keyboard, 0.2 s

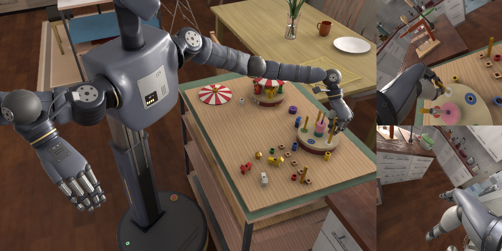R -271 574 441, 0 100 0, 76 0 -65, 96, tips 15 -12 123, 21 106 124, 4 106 125, -13 107 122, -28 104 102. L 560 918 951, -14 98 -11, -50 3 86, 0, tips 15 -37 125, 16 -57 126, 6 -44 68, -10 -41 59, -21 -40 54. Base. Camera 1903, -4 67 74, 100 5 0

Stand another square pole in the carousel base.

L> f6
